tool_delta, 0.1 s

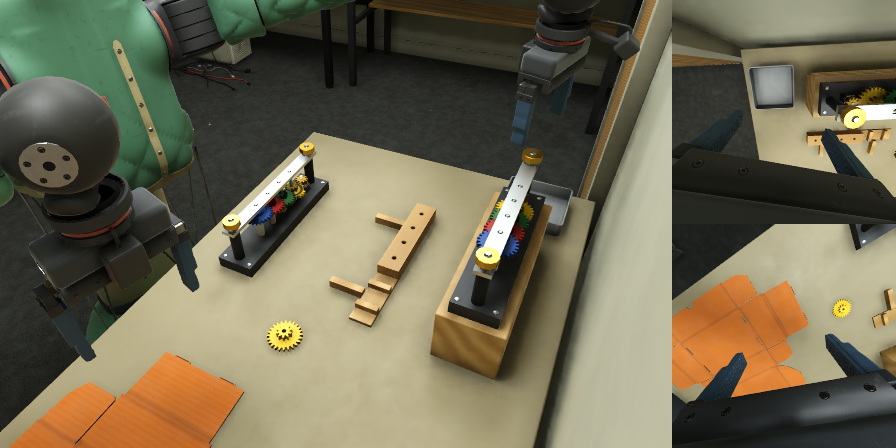R -222 405 336, 0 100 0, 70 0 71, 110. L 295 413 694, 0 100 0, -70 0 -71, 110. Camera 606, -3 66 75, 100 5 0

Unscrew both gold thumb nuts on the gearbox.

R500500500500500500460 L500500500500500500460
